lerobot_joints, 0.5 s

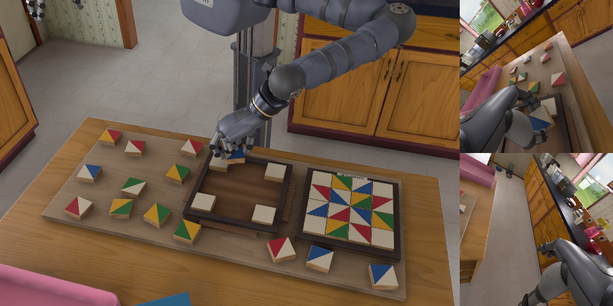R joints 102 49 -79 124 72 -92 73, 484 -157 263, 0 0 -100, 100 0 0, 96, tips 15 -12 123, 21 106 124, 4 106 125, -13 107 122, -28 104 102. L joints 101 107 -110 118 102 -50 -32, 376 427 82, 0 -1 -100, -81 59 0, 40, tips 16 -19 124, 23 -74 125, 6 -74 125, -10 -43 56, -22 -42 51. Torso joints 757. Base. Camera 873 974 754, -49 -55 -68, -75 67 0
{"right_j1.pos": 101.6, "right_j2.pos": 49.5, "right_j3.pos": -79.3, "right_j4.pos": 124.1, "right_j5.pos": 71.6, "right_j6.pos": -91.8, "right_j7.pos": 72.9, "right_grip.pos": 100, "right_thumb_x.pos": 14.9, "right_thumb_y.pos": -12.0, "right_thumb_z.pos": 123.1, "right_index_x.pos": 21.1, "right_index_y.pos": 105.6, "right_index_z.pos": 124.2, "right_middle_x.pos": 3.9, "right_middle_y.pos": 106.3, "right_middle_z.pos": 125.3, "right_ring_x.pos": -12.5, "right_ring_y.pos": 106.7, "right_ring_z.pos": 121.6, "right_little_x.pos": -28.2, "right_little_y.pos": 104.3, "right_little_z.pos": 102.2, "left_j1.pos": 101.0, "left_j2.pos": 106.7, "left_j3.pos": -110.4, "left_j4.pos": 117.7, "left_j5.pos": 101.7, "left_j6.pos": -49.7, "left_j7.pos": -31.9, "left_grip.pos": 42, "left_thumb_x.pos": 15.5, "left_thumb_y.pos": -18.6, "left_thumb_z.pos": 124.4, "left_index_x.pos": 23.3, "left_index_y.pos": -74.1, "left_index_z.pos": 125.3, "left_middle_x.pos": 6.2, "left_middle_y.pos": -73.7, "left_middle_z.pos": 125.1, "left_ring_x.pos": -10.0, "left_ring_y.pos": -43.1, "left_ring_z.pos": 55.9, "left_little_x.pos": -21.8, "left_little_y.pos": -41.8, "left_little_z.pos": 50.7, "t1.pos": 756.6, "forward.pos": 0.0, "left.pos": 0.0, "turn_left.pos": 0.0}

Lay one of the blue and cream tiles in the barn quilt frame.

{"right_j1.pos": 101.6, "right_j2.pos": 49.5, "right_j3.pos": -79.3, "right_j4.pos": 124.2, "right_j5.pos": 71.6, "right_j6.pos": -91.8, "right_j7.pos": 72.9, "right_grip.pos": 100, "right_thumb_x.pos": 14.9, "right_thumb_y.pos": -12.0, "right_thumb_z.pos": 123.1, "right_index_x.pos": 21.1, "right_index_y.pos": 105.6, "right_index_z.pos": 124.2, "right_middle_x.pos": 3.9, "right_middle_y.pos": 106.3, "right_middle_z.pos": 125.3, "right_ring_x.pos": -12.6, "right_ring_y.pos": 106.7, "right_ring_z.pos": 121.6, "right_little_x.pos": -28.2, "right_little_y.pos": 104.3, "right_little_z.pos": 102.2, "left_j1.pos": 101.8, "left_j2.pos": 105.6, "left_j3.pos": -112.8, "left_j4.pos": 108.1, "left_j5.pos": 116.5, "left_j6.pos": -59.7, "left_j7.pos": -63.0, "left_grip.pos": 27, "left_thumb_x.pos": 16.5, "left_thumb_y.pos": -30.6, "left_thumb_z.pos": 122.4, "left_index_x.pos": 23.3, "left_index_y.pos": -68.1, "left_index_z.pos": 124.3, "left_middle_x.pos": 6.0, "left_middle_y.pos": -67.8, "left_middle_z.pos": 124.0, "left_ring_x.pos": -10.2, "left_ring_y.pos": -42.6, "left_ring_z.pos": 56.2, "left_little_x.pos": -21.4, "left_little_y.pos": -41.6, "left_little_z.pos": 51.0, "t1.pos": 756.6, "forward.pos": 0.0, "left.pos": 0.0, "turn_left.pos": 0.0}
